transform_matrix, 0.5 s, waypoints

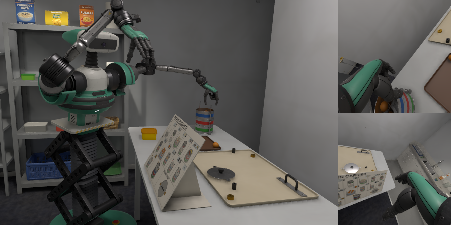R 494 -137 1275, 0 0 -100, 100 0 0, 96, tips 15 -12 123, 21 106 124, 4 106 125, -13 107 122, -28 104 102. L 399 713 983, -2 4 -100, -88 -48 0, 33, tips 14 -14 125, 15 -81 126, 7 -43 74, -10 -40 66, -21 -39 59. Base. Camera 1206 -971 1312, -55 81 -21, 82 57 3
right matrix: 0.002 1.000 -0.001 0.494 1.000 -0.002 -0.001 -0.137 -0.001 -0.001 -1.000 1.275; gripper: 0.096; thumb: 0.015 -0.012 0.123; index: 0.021 0.106 0.124; middle: 0.004 0.106 0.125; ring: -0.013 0.107 0.122; little: -0.028 0.104 0.102
left matrix: 0.478 -0.878 -0.024 0.399 -0.877 -0.479 0.039 0.713 -0.046 0.003 -0.999 0.983; gripper: 0.033; thumb: 0.014 -0.014 0.125; index: 0.015 -0.081 0.126; middle: 0.007 -0.043 0.074; ring: -0.010 -0.040 0.066; little: -0.021 -0.039 0.059
base: 0.000 0.000 0.000

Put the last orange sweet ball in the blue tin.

right matrix: 0.001 1.000 0.000 0.494 1.000 -0.001 0.000 -0.136 0.000 0.000 -1.000 1.275
left matrix: 0.774 -0.619 0.131 0.510 -0.611 -0.785 -0.104 0.562 0.167 0.001 -0.986 0.915; gripper: 0.034; thumb: 0.015 -0.013 0.125; middle: 0.007 -0.043 0.073
